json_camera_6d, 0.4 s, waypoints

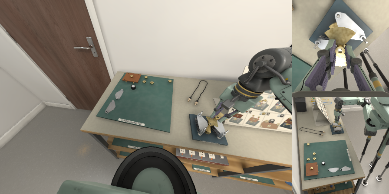R 315 83 418, 0 68 74, 49 64 -59, 18. Base. Camera 494, 0 -67 -74
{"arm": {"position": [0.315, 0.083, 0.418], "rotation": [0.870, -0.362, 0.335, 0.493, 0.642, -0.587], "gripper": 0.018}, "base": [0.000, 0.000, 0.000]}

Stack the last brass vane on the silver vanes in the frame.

{"arm": {"position": [0.315, 0.086, 0.422], "rotation": [0.873, -0.361, 0.330, 0.489, 0.643, -0.590], "gripper": 0.010}, "base": [0.000, 0.000, 0.000]}
